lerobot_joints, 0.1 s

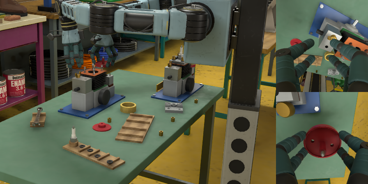R joints 87 43 -97 82 88 -80 54, 545 -233 130, 1 0 -100, 97 -24 1, 57, tips 19 -35 131, 19 38 131, -19 38 131, -19 -36 131. L joints 91 17 -91 64 -81 94 -29, 539 81 204, -15 -3 -99, 23 -97 0, 28, tips 19 22 131, 19 -22 131, -19 -22 131, -19 22 131. Torso joints 709. Base. Camera -150 1585 648, 26 -91 -32, -96 -29 3
{"right_j1.pos": 86.7, "right_j2.pos": 42.7, "right_j3.pos": -96.7, "right_j4.pos": 82.1, "right_j5.pos": 88.1, "right_j6.pos": -80.4, "right_j7.pos": 53.8, "right_grip.pos": 51, "right_thumb_x.pos": 18.6, "right_thumb_y.pos": -35.4, "right_thumb_z.pos": 130.7, "right_index_x.pos": 18.6, "right_index_y.pos": 37.9, "right_index_z.pos": 130.8, "right_middle_x.pos": -18.6, "right_middle_y.pos": 37.8, "right_middle_z.pos": 130.9, "right_ring_x.pos": -18.6, "right_ring_y.pos": -36.2, "right_ring_z.pos": 130.9, "left_j1.pos": 91.1, "left_j2.pos": 17.5, "left_j3.pos": -90.7, "left_j4.pos": 64.3, "left_j5.pos": -81.3, "left_j6.pos": 94.4, "left_j7.pos": -29.4, "left_grip.pos": 25, "left_thumb_x.pos": 18.6, "left_thumb_y.pos": 22.0, "left_thumb_z.pos": 130.8, "left_index_x.pos": 18.6, "left_index_y.pos": -21.7, "left_index_z.pos": 130.6, "left_middle_x.pos": -18.6, "left_middle_y.pos": -21.7, "left_middle_z.pos": 131.2, "left_ring_x.pos": -18.6, "left_ring_y.pos": 21.9, "left_ring_z.pos": 131.2, "t1.pos": 709.5, "forward.pos": 0.0, "left.pos": 0.0, "turn_left.pos": 0.0}

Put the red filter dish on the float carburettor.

{"right_j1.pos": 88.9, "right_j2.pos": 40.0, "right_j3.pos": -95.2, "right_j4.pos": 90.9, "right_j5.pos": 88.9, "right_j6.pos": -84.1, "right_j7.pos": 54.5, "right_grip.pos": 38, "right_thumb_x.pos": 18.3, "right_thumb_y.pos": -22.6, "right_thumb_z.pos": 128.5, "right_index_x.pos": 18.6, "right_index_y.pos": 16.2, "right_index_z.pos": 127.0, "right_middle_x.pos": -18.6, "right_middle_y.pos": 16.2, "right_middle_z.pos": 127.0, "right_ring_x.pos": -18.6, "right_ring_y.pos": -16.6, "right_ring_z.pos": 127.9, "left_j1.pos": 92.5, "left_j2.pos": 22.3, "left_j3.pos": -91.5, "left_j4.pos": 70.8, "left_j5.pos": -84.6, "left_j6.pos": 92.0, "left_j7.pos": -28.0, "left_grip.pos": 25, "left_thumb_x.pos": 18.5, "left_thumb_y.pos": 21.9, "left_thumb_z.pos": 130.8, "left_index_x.pos": 18.6, "left_index_y.pos": -21.6, "left_index_z.pos": 130.6, "left_middle_x.pos": -18.6, "left_middle_y.pos": -22.2, "left_middle_z.pos": 131.2, "left_ring_x.pos": -18.6, "left_ring_y.pos": 21.7, "left_ring_z.pos": 131.3, "t1.pos": 709.4, "forward.pos": 0.0, "left.pos": 0.0, "turn_left.pos": 0.0}
